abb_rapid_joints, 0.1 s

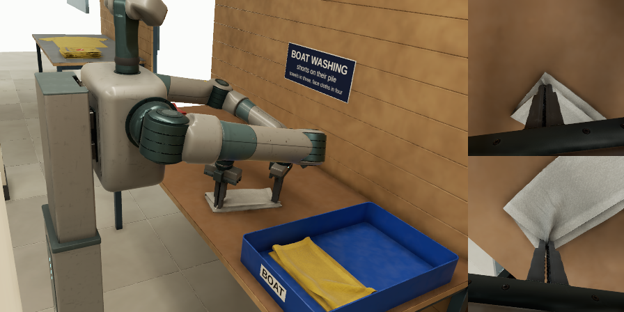R joints 81 5 -110 112 -109 70 -103, 411 96 828, 0 10 -99, 58 -81 -8, 5. L joints 81 14 -103 81 80 -79 15, 638 54 828, 0 11 -99, -81 -58 -7, 2. Torso joints 744. Base. Camera -241 -1088 1611, 47 79 -40, 87 -48 8
T_ROB_R: MoveAbsJ [81.2,4.6,-109.5,112.0,-108.8,69.6,-103.4], vmax, fine, tool0;
T_ROB_R: g_MoveTo 4.7;
T_ROB_L: MoveAbsJ [80.9,14.3,-103.0,81.4,80.5,-79.5,15.2], vmax, fine, tool0;
T_ROB_L: g_MoveTo 2.3;
Set_torso [744.5];
Set_base [0.0,0.0,0.0];

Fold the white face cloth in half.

T_ROB_R: MoveAbsJ [81.2,4.6,-109.5,112.0,-108.7,69.6,-103.3], vmax, fine, tool0;
T_ROB_R: g_MoveTo 14.7;
T_ROB_L: MoveAbsJ [80.9,14.2,-102.9,81.2,80.6,-79.5,15.1], vmax, fine, tool0;
T_ROB_L: g_MoveTo 14.3;
Set_base [0.0,0.1,0.0];
